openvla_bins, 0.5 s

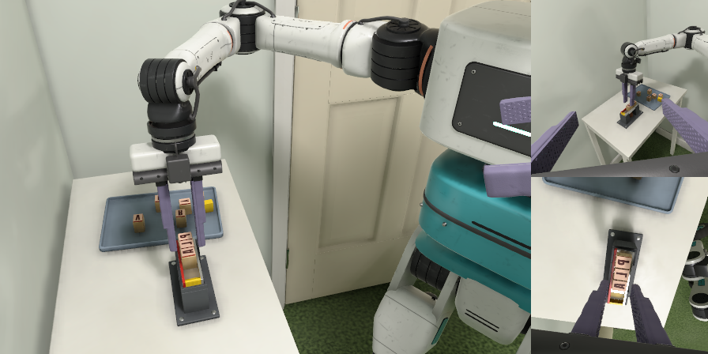R -128 101 749, 4 91 42, 97 -14 22, 34. L 214 -31 406, -82 6 56, 47 -49 74, 128. Base. Camera 614, 0 -83 -55

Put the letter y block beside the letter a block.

113 76 188 174 123 139 51 128 128 128 128 128 128 255 128 128 128
